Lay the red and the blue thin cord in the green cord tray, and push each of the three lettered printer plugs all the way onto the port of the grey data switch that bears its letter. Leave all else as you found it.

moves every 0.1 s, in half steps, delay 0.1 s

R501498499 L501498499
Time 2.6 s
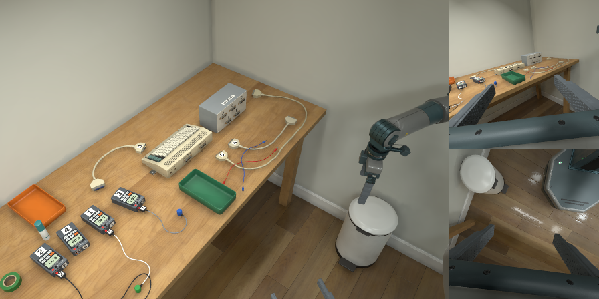C544 R623761462500600500470500405128e700692497 L547745361471507595596499530128e636771260

B503499496
B512496486
B524492472
L496502501 B535487458
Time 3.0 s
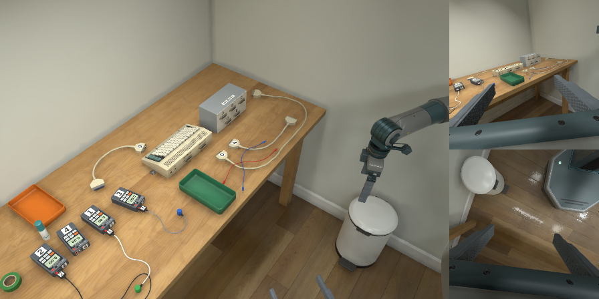C544 R625760466500600500466500406128e703692498 L545745368475507597597499525128e629772264

B544483446
B551480437
B556477431
B558476428
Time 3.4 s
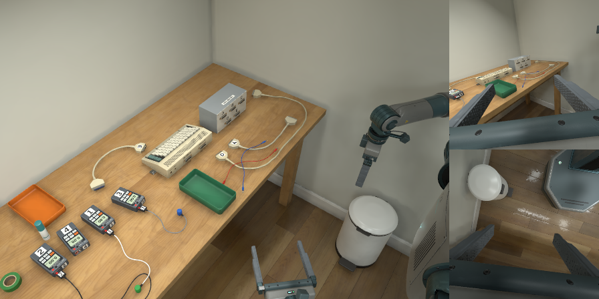C544 R630760484500600500451500413128e711692501 L535745399490507599599499510128e607771279

B558476428
B556477430
B552479436
B545483444
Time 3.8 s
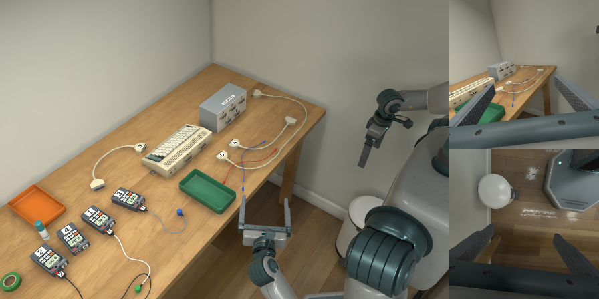C544 R643761508500600499432500427128e728692505 L532745448514507599599499486128e570771318

B537486455
B526490468
B514495482
hold
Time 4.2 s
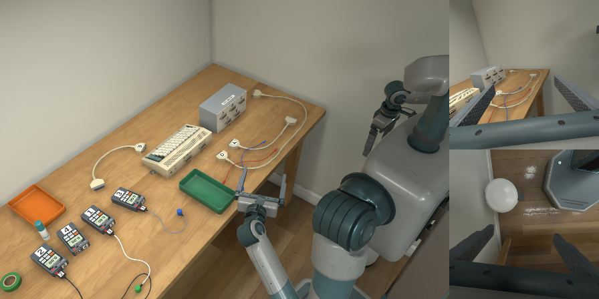C544 R651761517500600499425499434128e735692505 L534746469524508597597499476128e559771335

hold
L499498496
hold
hold
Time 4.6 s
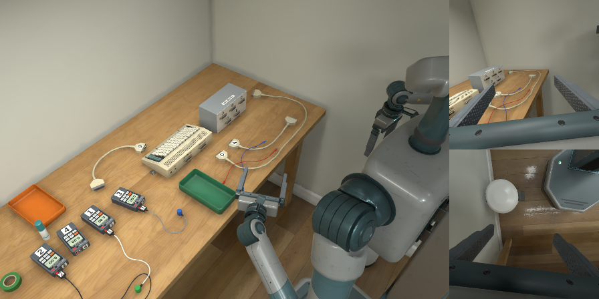C544 R651760516500600500425500434128e735692505 L534745468524507597597499476128e558771335

R494500500496508501500 L500500500
R490498496492516500493 L500498494
R485498496484526501500
R480498497482534501488
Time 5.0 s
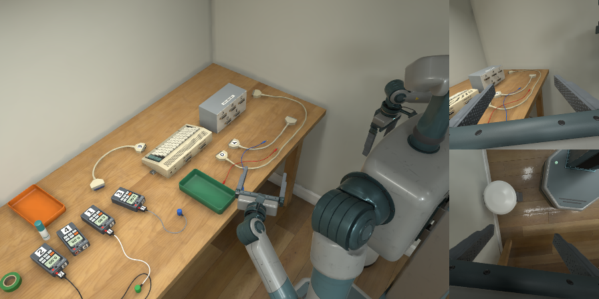C544 R650761516500600495420497440121e734690508 L534745468524507597597499476128e558771335

R476498498477540502500
R473498498476542501495
R473498498476542501500
R473498498476542501495
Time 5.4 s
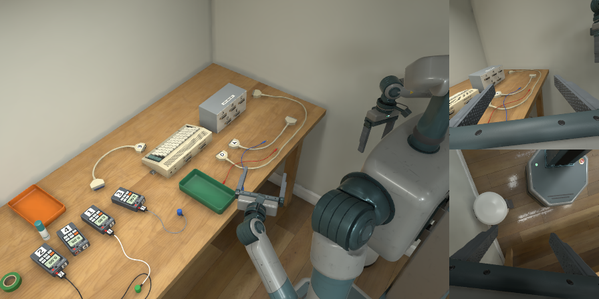C544 R646761516496598482408490461111e731685512 L534745468524507597597499476128e558771335

R470498498475542502500
R470498498476544504495
R472498500476544504500
R472498500476542501495 L500500500500500500493
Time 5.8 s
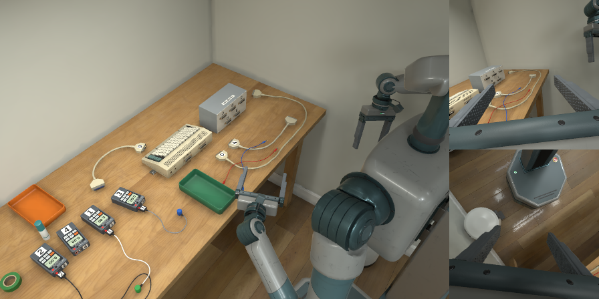C544 R641761516489595470402485488101e730686514 L534745468524507597597499476128e558771335

R470498501476542501500 L494510517496500501500
R469496500476542501496 L488522539489498503479
R469496500475542502500 L479538568480498505500
R470496501475542502495 L477550589474498505486
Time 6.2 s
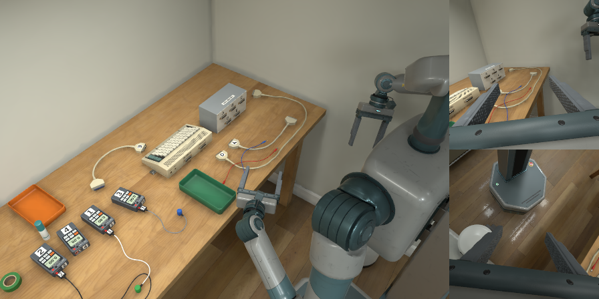C544 R636761517480589460402484514092e729691513 L532749474523513596597499477107e556773341

R469498502477542502500 L472558603470496507500
R469498502477544502495 L469562608467496507485
R469498502476544501500 L467562610466496508500
R469496502476544501495 L467564610466496508486
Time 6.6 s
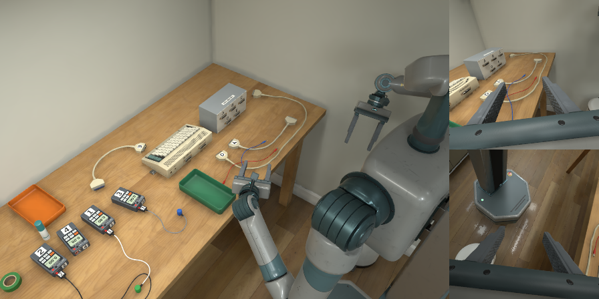C544 R631761517468583455409487540082e729695512 L527759492521530593598498478078e550774362

R463496505477542502500 L467564610466496508500
R457496508477542502495 L467562610466496508486
R443498513477544502500 L467562610466496508500
R426500519480544503496 L469560608466496508487
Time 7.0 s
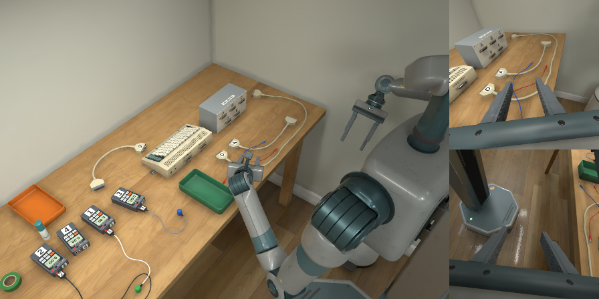C544 R624761519455576453423493563072e728700510 L522770512518548586598499480050e544772384

R401502527483544503500 L470558604466496508500
R381504535486544503500 L470554596469496508495
R366506540489540503500 L476544576476496507500
R361506543494534503496 L482532553483498505500
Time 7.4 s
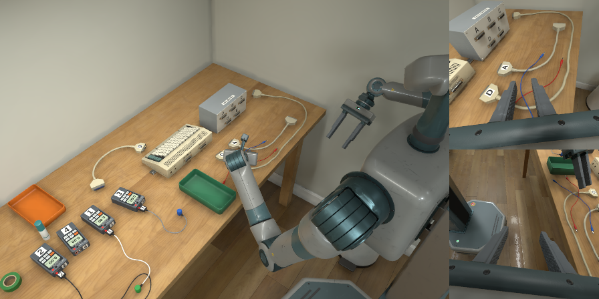C544 R606762525444572459441500581068e719713513 L517780529514564576598499482032e539765403

R358506543499530501500e392590527 L490516530489498503500
R358506543501528501500 L494506511
R358508543501526501500
R361508543501526501497
